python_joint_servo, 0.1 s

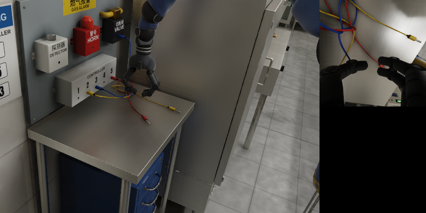R joints 13 124 -91 101 -10 27 -44, 95 -935 84, 5 10 -99, -63 77 4, 23, tips 0 -24 159, 15 22 160, -15 22 160. Torso joints 778. Base. Camera 818 -37 701, -60 -63 -50, -77 62 13
arm.servo_j([0.232, 2.166, -1.596, 1.771, -0.179, 0.479, -0.762])
arm.gripper.move(0.023)
arm.move_thumb(0.000, -0.024, 0.159)
arm.move_index(0.015, 0.022, 0.160)
arm.move_middle(-0.015, 0.022, 0.160)
torso.move(0.778)
base.move(0.000, 0.000, 0.000)

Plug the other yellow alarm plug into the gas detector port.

arm.servo_j([0.139, 2.158, -1.597, 1.773, -0.133, 0.502, -1.033])
arm.move_middle(-0.015, 0.023, 0.160)
